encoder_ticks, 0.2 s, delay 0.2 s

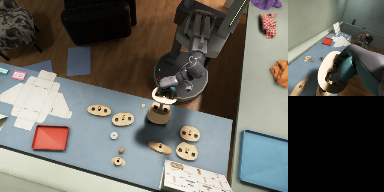R joints -15 116 117 -36 -89 86, 695 60 1216, 39 11 -91, 32 -95 2, 23, tips 16 15 122, 15 74 123, 7 33 70, -8 28 65, -16 31 57. Torso joints 627. Base. Camera 1051 150 2178, -29 -18 -94, -52 86 0
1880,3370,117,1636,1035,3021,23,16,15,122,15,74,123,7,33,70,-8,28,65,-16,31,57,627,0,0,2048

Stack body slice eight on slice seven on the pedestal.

1877,3360,114,1627,1033,3039,8,17,49,111,20,38,112,7,33,70,-8,28,63,-16,31,58,627,0,0,2048
